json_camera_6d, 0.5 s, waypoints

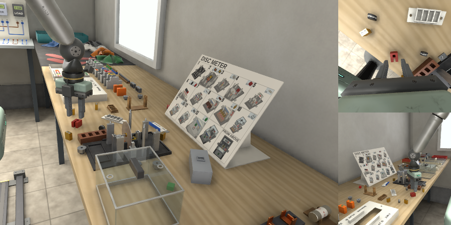R -331 4 856, -10 92 38, 97 17 -17, 35. Base. Camera 414, 10 -92 -38
{"arm": {"position": [-0.331, 0.004, 0.856], "rotation": [0.221, -0.352, 0.909, 0.970, 0.174, -0.169], "gripper": 0.035}, "base": [0.000, 0.000, 0.000]}

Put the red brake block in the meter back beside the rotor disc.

{"arm": {"position": [-0.335, 0.032, 0.868], "rotation": [0.216, -0.354, 0.910, 0.972, 0.171, -0.164], "gripper": 0.035}, "base": [0.000, 0.000, 0.000]}
